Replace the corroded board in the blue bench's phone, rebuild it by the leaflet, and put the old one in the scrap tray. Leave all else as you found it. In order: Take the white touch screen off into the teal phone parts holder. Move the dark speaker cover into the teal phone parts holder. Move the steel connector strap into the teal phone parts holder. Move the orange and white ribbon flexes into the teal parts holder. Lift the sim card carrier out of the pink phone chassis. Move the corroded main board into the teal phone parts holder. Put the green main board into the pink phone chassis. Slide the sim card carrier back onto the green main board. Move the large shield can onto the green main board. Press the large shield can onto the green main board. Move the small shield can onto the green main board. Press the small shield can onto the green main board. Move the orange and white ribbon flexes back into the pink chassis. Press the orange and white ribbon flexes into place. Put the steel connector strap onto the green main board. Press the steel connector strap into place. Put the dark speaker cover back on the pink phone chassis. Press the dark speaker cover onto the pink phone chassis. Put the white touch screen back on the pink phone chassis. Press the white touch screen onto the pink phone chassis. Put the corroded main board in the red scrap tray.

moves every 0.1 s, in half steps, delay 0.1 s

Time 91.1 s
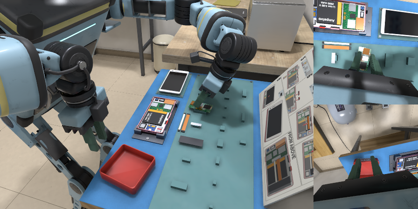C538 R462604344509600497532500595029e406535290 L529615396464591518545500589026e526559460

hold
hold
L500502500500500500486
hold
hold
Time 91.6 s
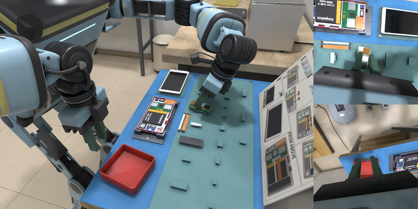C538 R462604344509600497532500595029e406535290 L530615396464591518545501589017e526559460

hold
hold
L500502500500500500494
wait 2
L498488499
L494474499500498500500
L475472499500496500500
L452480499500494500500e504486516
L420490497500490500500e505488519
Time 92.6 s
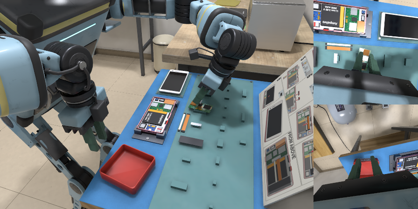C538 R462604344509600497532499595029e406535290 L527611396463591517543501590017e526557461

L397496497500486500500
L393500497500486500500
L406500498499488502500
L434504498501492503500
L462506498
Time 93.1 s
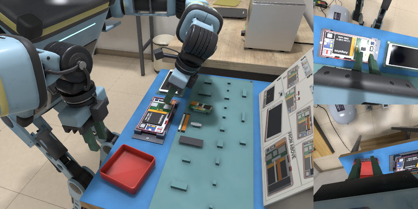C538 R462604344509600497532499595029e406535290 L503610395462592513534500594017e527556465

L484504500500498500500
hold
hold
hold
hold
hold
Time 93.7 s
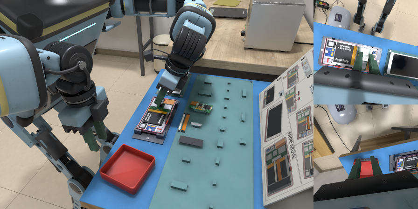C538 R462604344509600497532500595029e406535290 L498611395462592512531500595017e527557465

hold
L501506498
L501512498499500502500
L500514500
L502512501e501498503
hold
L500500500500500500510
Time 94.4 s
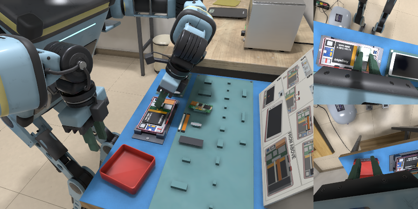C538 R462604344509600497532500595029e406535290 L498613395461591512531501595017e527558465

L500500500500500500503
L500500500
hold
hold
hold
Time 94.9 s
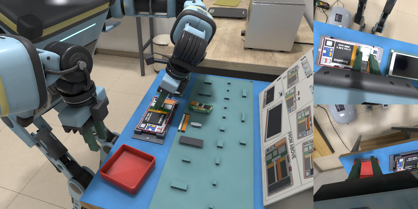C538 R462604344509600497532500595029e406535290 L498613395461591512531501595020e527557465

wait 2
L501500498498498492500
L504498498495498485500
L505498499495500481500
L505498499494500478500
L505498499493500477500
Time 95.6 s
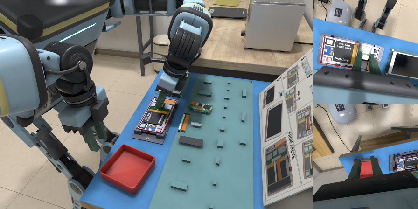C538 R462604344509600497532500595029e406535290 L498613395470595509531500595020e527555466

L505498499493500477500
L505498499492500479500
L501498498493500480487
L493498500496500488500
L486500501
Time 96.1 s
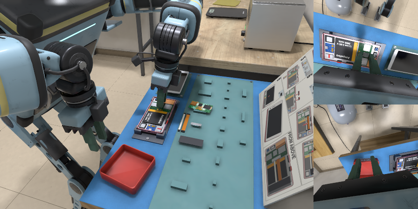C538 R462604344509600497532500595029e406535290 L499613394491600503531500595009e527550466

L490500501
L496500500
hold
hold
L500506500
L500512500
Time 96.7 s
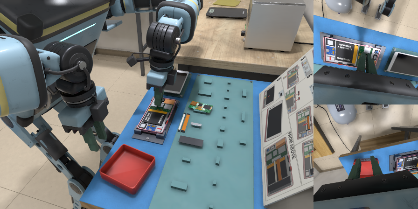C538 R462604344509600497532500595029e406535290 L498613394491600502531501595004e527550466

L500516500
L500516500
L499522502
L499526502
L499526502502500501500
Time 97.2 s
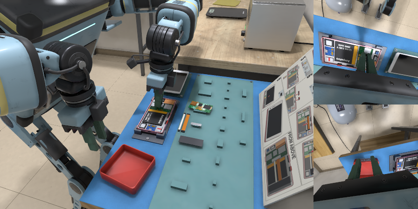C538 R462604344509600497532500595029e406535290 L498614394492600501531501595005e527551466

hold
hold
L499512502e500500500
L502498501
L508484495
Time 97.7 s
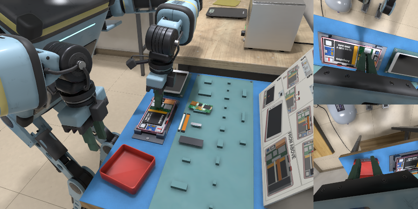C538 R462604344509600497532500595029e406535290 L498614394492600502531500595004e527550466

L518472485498500499540
L537484466498500496540
L555504447497500493540
L567514438498498492540
L568514440498498492540e487502455
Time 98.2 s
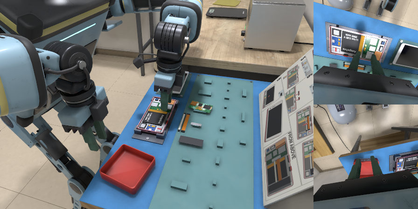C538 R462604344509600497532500595029e406535290 L505611388494600501531501595039e526550462

L551512454497500493538
L532506470
L514504488499500497500
L505500496
hold
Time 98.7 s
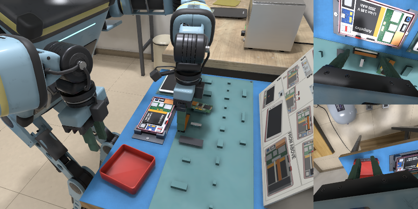C538 R462604344509600497532500595029e406535290 L517614377499600500530501595091e523551454

L500500500
hold
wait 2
L499490502
L495480504
L485478514
